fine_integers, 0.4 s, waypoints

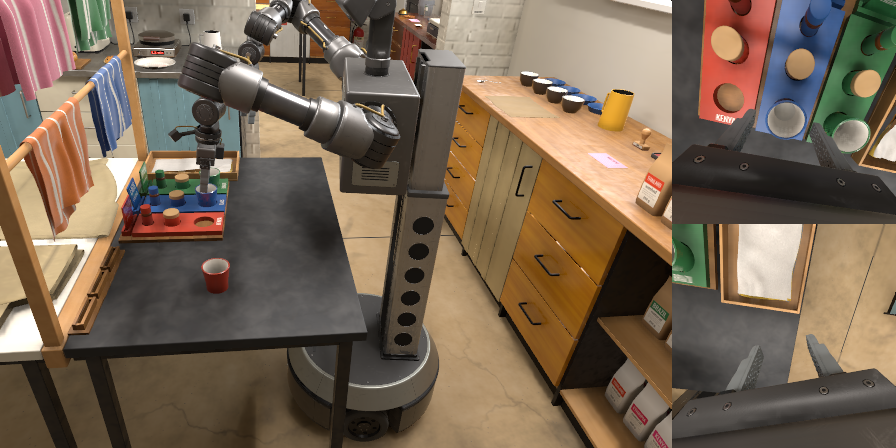R 441 -262 167, 10 1 -99, 49 -87 4, 61. L 507 87 98, 14 2 -99, 16 -99 0, 76. Base. Camera 171 1295 722, -3 -85 -52, -100 0 5
44142,-26186,16718,30214,7920,1565,6081,50660,8656,9758,-31103,-2568,-2165,7628,0,0,0

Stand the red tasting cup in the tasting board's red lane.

44121,-26159,16742,30210,7919,1570,6081,46132,24094,10746,-30964,-3515,-2153,7628,-10,-3,-1
